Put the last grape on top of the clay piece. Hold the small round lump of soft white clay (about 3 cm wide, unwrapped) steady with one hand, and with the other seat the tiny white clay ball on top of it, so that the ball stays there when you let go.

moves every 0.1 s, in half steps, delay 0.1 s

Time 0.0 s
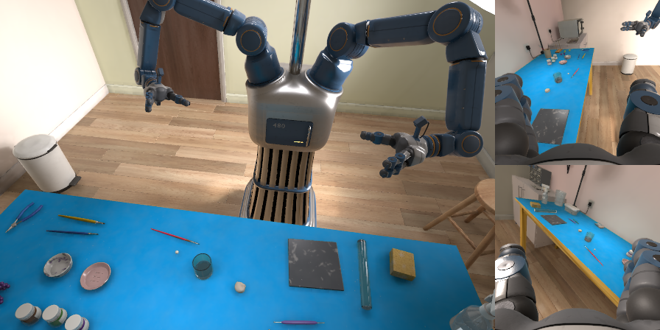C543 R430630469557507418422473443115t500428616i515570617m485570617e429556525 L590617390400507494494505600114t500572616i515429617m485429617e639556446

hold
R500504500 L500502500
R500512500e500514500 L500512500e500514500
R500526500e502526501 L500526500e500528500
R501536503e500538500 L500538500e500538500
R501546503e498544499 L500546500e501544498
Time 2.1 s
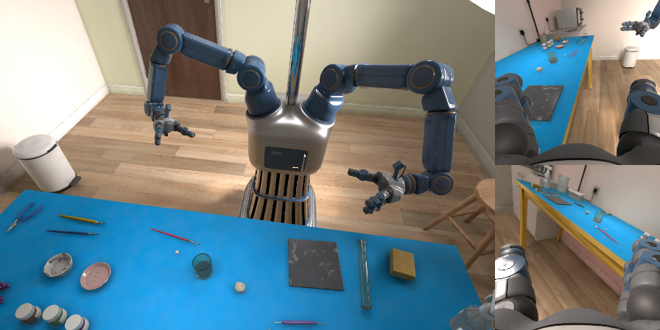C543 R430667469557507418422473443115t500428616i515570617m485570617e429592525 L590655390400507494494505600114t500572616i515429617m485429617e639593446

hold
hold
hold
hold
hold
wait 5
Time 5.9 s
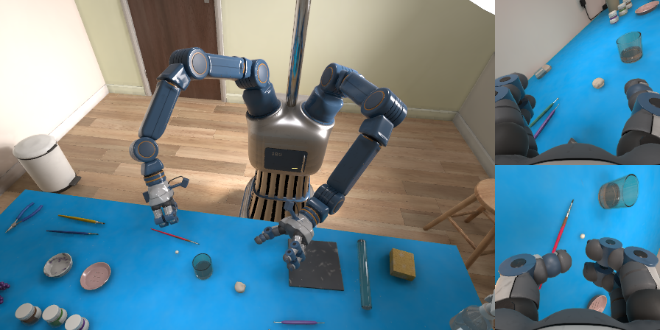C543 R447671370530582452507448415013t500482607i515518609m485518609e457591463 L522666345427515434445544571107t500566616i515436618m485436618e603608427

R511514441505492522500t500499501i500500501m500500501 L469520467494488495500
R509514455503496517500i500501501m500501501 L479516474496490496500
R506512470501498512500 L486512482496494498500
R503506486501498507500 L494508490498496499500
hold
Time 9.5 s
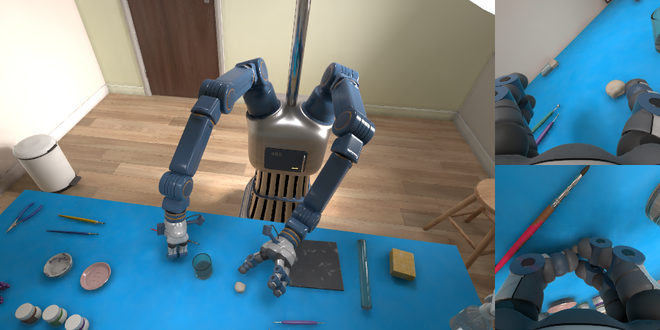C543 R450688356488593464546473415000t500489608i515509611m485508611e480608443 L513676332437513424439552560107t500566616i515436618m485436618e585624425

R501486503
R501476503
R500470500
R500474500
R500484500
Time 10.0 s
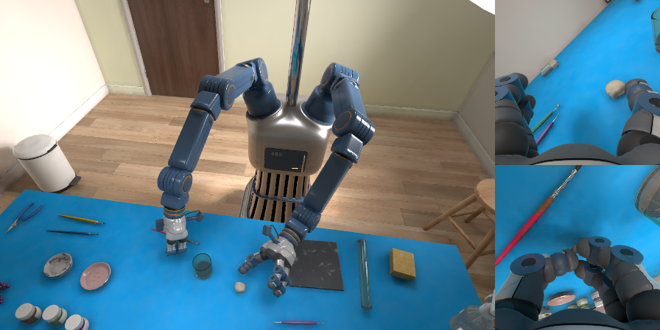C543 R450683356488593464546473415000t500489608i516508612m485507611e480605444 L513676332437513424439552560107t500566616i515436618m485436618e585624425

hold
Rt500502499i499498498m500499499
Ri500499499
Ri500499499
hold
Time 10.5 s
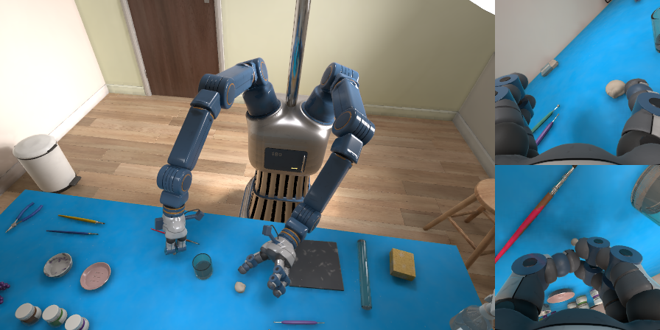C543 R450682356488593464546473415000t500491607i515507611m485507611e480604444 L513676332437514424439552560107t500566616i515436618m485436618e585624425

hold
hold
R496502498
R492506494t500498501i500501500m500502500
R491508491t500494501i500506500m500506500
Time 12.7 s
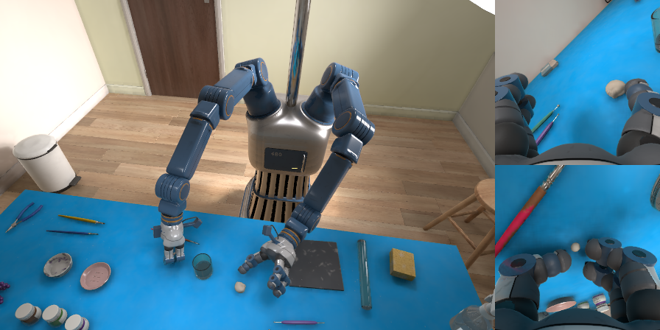C543 R448688354488593464545473415014t500481607i515517610m485517610e479612443 L513676332437514424439552560107t500566616i515436618m485436618e585624425

R503506504t500497502
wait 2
Rt500504501i500494501m500494501
hold
Rt500504500i500493501m500494501
R500506500t500504500i500492500m500492500
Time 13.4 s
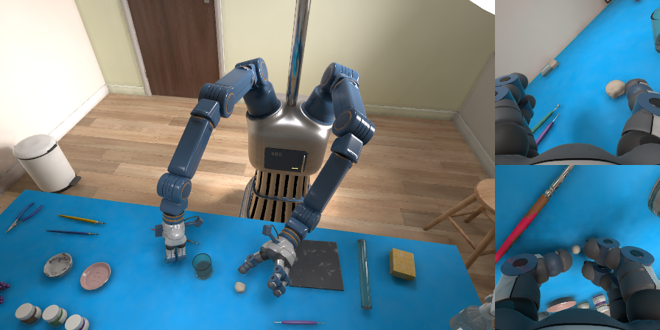C543 R449688355488593464545473415007t500485607i515514611m485514611e479611443 L513676332437513424439552560107t500566616i515436618m485436618e585624425

Rt500504501m500493500
Rt500504501i500495500
Rt500505500
Rt500500499i501500500m500501500
hold
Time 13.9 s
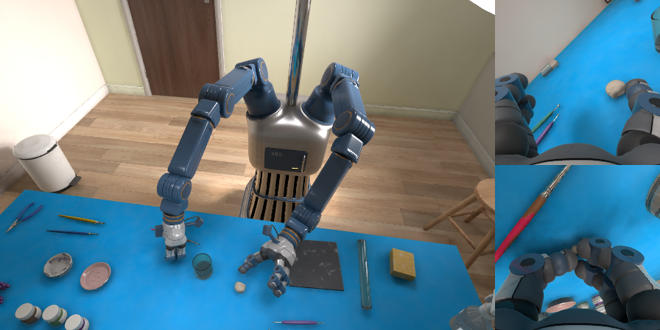C543 R449688354488593464545473415000t500489608i515508611m485507611e479611443 L513676332437513424439552560107t500566616i515436618m485436618e585624425

hold
R498504504t500501500i500498500m500499500
R498500504t500502500
R499492502
R499482502
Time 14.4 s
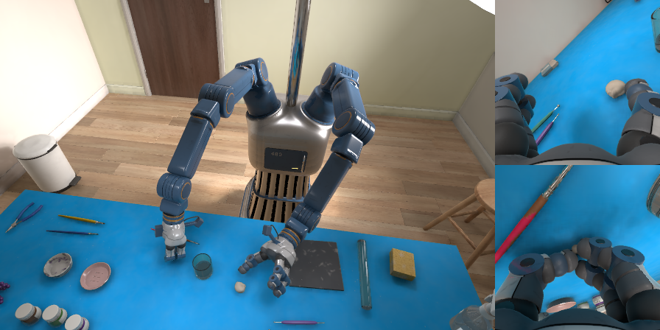C543 R449688355488593464545473415000t500489608i515509611m485508611e479611443 L513676332437513424439552560107t500566616i515436618m485436618e585624425

R500472500
R500470500
R500478500
R501490503
hold
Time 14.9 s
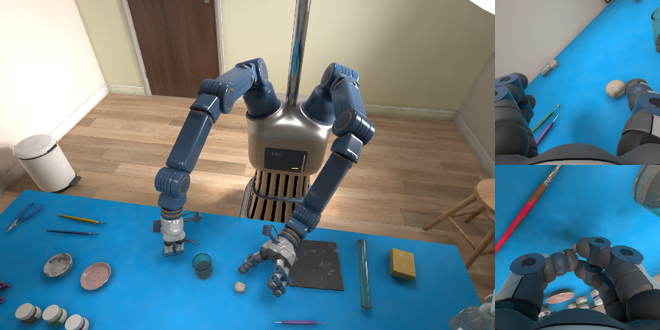C543 R449682355488593465545473415000t500489608i515508612m485507611e480607443 L513676332437514424439552560107t500566616i515436618m485436618e585624425

R500498500
hold
hold
R515484505498494504500 L497500496498500499500
R535468511496486504500 L495502491
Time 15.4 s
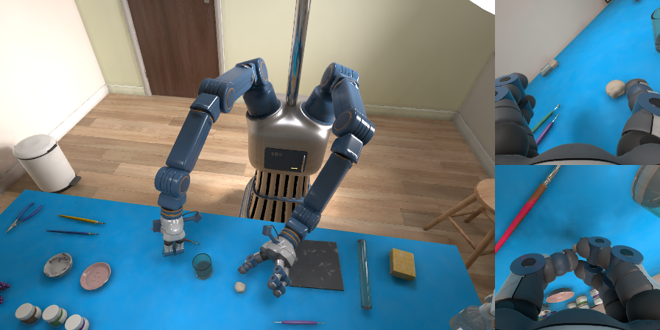C543 R449682355488593465545473415000t500489608i515508612m485507611e480607443 L513676332437514424439552560107t500566616i515436618m485436618e585624425

R556456510493480505500 L496504489498502499500
R572452502492476507500e537430516 L495506487498504499500
R584456488491476509500 L495508488
R590466475491476509500 L496508489500502500500
R592478463490476506500 L497510492498502499500
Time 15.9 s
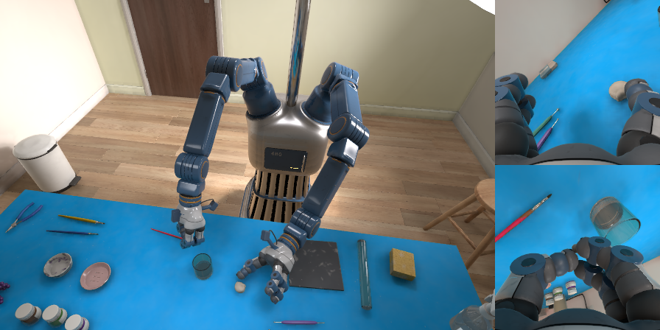C543 R468670354490589455564471429000t500489608i515508612m485507611e490589447 L512678328435513425441553561107t500566616i515436618m485436618e581631425

R590488453490476506500 L498508495
R585502446489476508500
R579514443489476508500
R569530445492478507500
R553542451493482505500 L498500499
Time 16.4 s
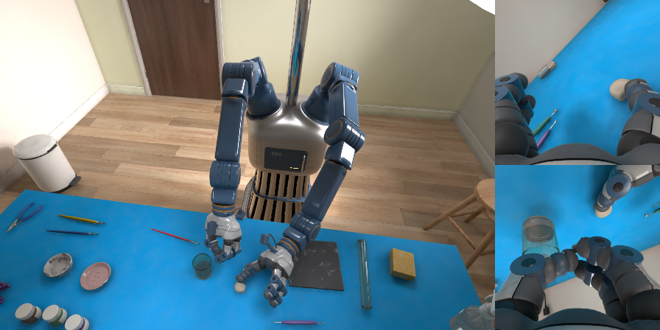C543 R489669342494584446579471446000t500489608i515508612m485507611e498595443 L511679327435513426441554561107t500566616i515436618m485436618e580633426

R536546460494486504500
R522542469496492503500 L499500502
R515532478497496501500
R509524487
R504516493
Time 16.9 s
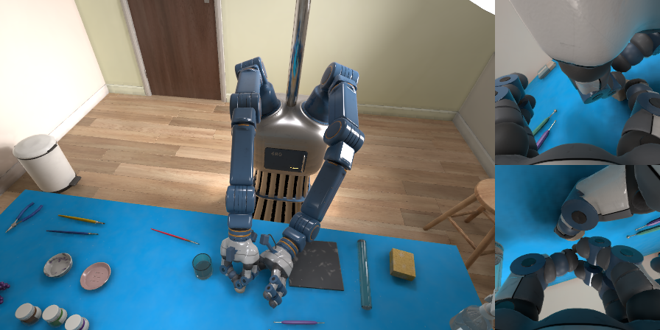C543 R499681331498582442586472457000t500489608i515508612m485507611e503619437 L511679327435513425441554561107t500566616i515436618m485436618e580633426

R500514500
R499510502
R500506500
hold
R499502502 L500500500
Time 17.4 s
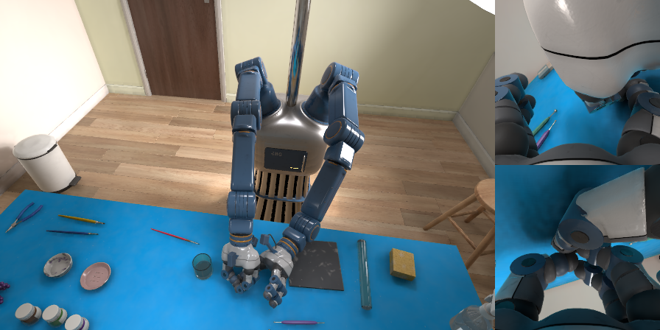C543 R500684330498581442586472457000t500489608i515508612m485507611e503622437 L511679327435513425441554561107t500566616i515436618m485436618e580633426

hold
hold
hold
Rt500500499i500500499m500501499
Rt500498500i500503499m500504499
Rt500497500i500506500m500506499
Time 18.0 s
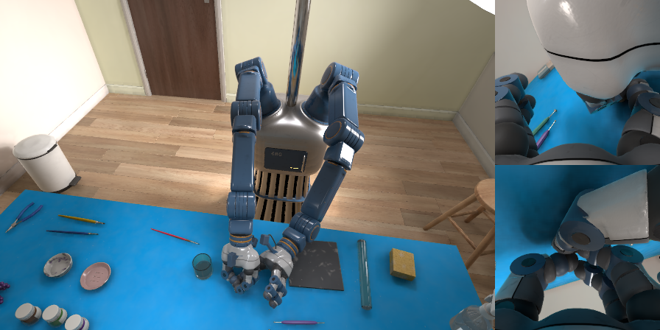C543 R500685330498581442586472457000t500489608i515508612m485507611e503622437 L511680327435513426441554561108t500566616i515436618m485436618e580633426

Rt500497500i500506500m500505499
R500498500t500497500i500503499
Rt500496500i500502498m500503500
R500494500t500492500i500507498m500508500
R499486502t500487500i500512499m500513500 L501498503
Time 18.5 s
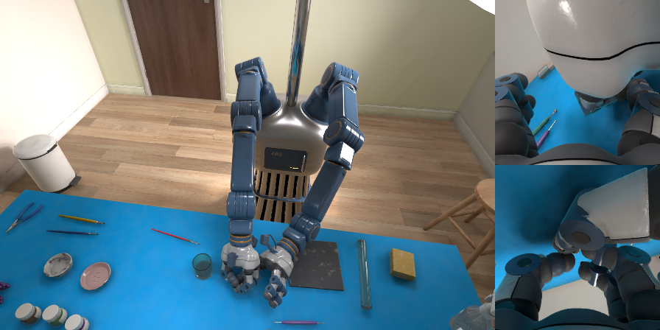C543 R500685330498581442586472457005t500485608i515513610m485512609e503622437 L511679327435513425441554561108t500566616i515436618m485436618e580633426

R500468504i500512500m500512500 L507486512
R498448508m500509500 L517472524
R494426522 L532452540
R489412539 L545438553
R482414558 L553430560
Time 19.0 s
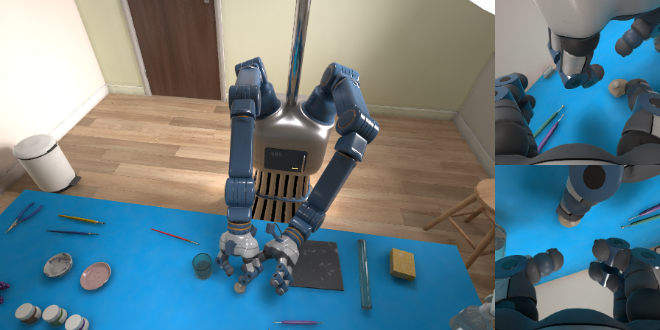C543 R498671333498581442586472457029t500473608i515525609m485524609e502609439 L516672334435513425441554560108t500566616i515436618m485436618e587622425

R479428570 L554434558
R482450565 L545446549
R484468550 L535458537e542448519
R491486527 L520476519
R497496510
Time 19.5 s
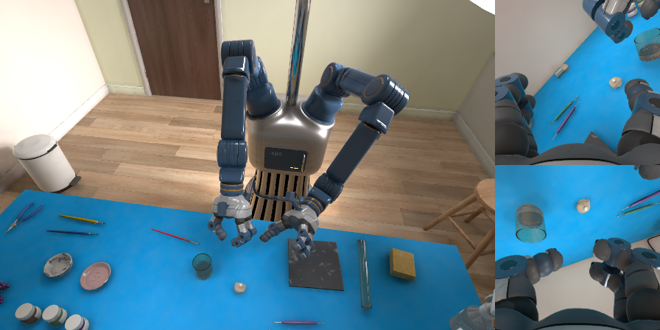C543 R493656349498581441586471457030t500473608i515526609m485525609e497580450 L528657347435513425441554560108t500566616i515436618m485435618e602599429

hold
hold
hold
hold
hold
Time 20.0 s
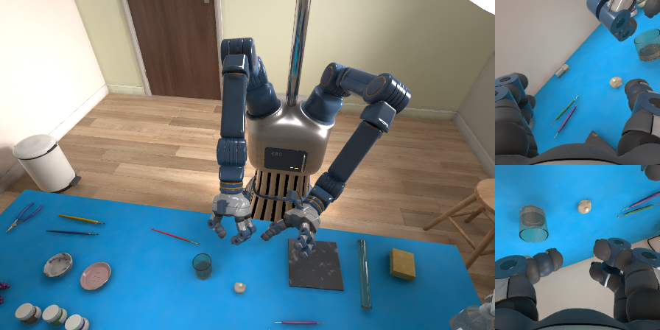C543 R493656349498581442586472457030t500473608i515526609m485525609e497579451 L528657347435513425441554561108t500566616i515436618m485436618e603598430

hold
hold
hold
hold
hold
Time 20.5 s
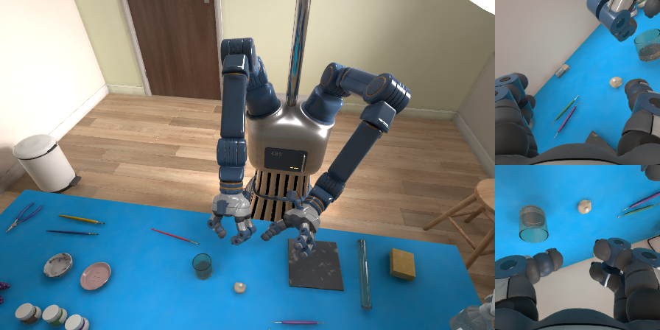C543 R493656349498581442586472457030t500473608i515526609m485525609e497579451 L528657347435513425441554561108t500566616i515436618m485435618e603598430

hold
hold
hold
hold
hold
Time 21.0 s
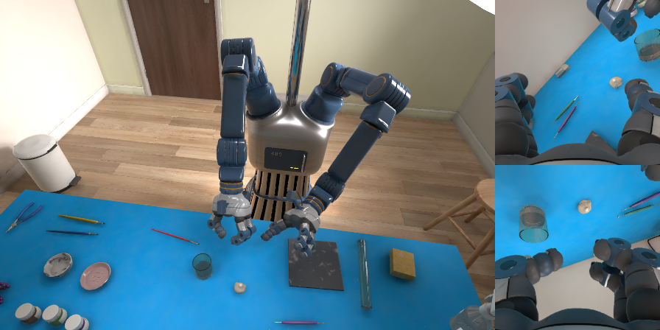C543 R493656349498581442586472457030t500473608i515526609m485525609e497579451 L528657347435513425441554561108t500566616i515436618m485436618e603598430

done
